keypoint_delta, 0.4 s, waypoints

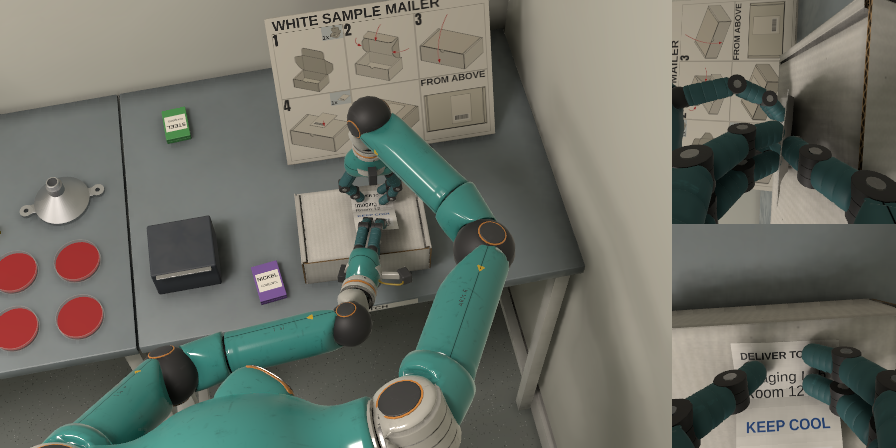R -24 1561 996, -1 100 1, 99 1 10, 24, tips 0 -21 146, 12 20 146, -12 20 147. L -17 1546 911, 19 32 93, 4 94 -33, 0, tips 0 6 145, 12 -8 146, -12 -9 147. Base. Camera 1659, -5 86 51, 100 6 0

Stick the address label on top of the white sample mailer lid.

R500509498495499500504499501t500500500i500500500m500500500 L500500500499500501499500501t500497498i500502499m500502500 B500500500
